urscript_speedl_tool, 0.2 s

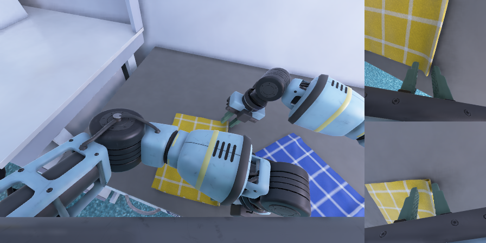R 168 484 345, -34 94 9, 91 35 -24, 26. L 104 486 85, -33 94 9, 91 34 -25, 25. Base. Head 0 54. Camera 1265, 0 81 58, 100 0 0

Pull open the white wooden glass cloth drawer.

speedl(in_tool([-0.001, -0.003, -0.028, -0.18, -0.02, 0.01]), a=5) # right
rq_move(192) # right
speedl(in_tool([0.003, -0.006, -0.028, -0.19, -0.02, 0.00]), a=5) # left
rq_move(193) # left
set_base([0.000, 0.000, 0.00])
set_head([0.00, 0.00])
